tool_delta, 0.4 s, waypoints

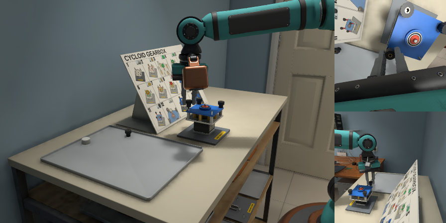R 70 272 912, 0 100 0, 100 0 3, 20. Base. Camera 399, 0 32 95, 100 0 0

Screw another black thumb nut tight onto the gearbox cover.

R500500511500500514480
